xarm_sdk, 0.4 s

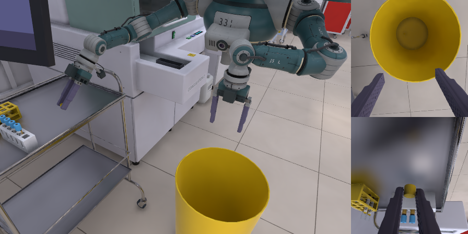R 541 -408 816, 63 -17 -76, 26 97 0, 19. L 342 102 822, 0 0 -100, 0 100 0, 80. Camera 937 233 1250, -72 -38 -58, -49 87 5
right.set_servo_cartesian([541.2, -407.9, 816.3, -179.7, 40.9, 165.1])
right.set_gripper_position(200)
left.set_servo_cartesian([342.1, 102.5, 822.4, -179.9, 0.0, -180.0])
left.set_gripper_position(850)

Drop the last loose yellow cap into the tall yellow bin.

right.set_servo_cartesian([541.0, -407.2, 820.2, -179.9, 40.9, 165.1])
right.set_gripper_position(0)
left.set_servo_cartesian([342.1, 102.6, 822.4, -180.0, 0.0, -180.0])
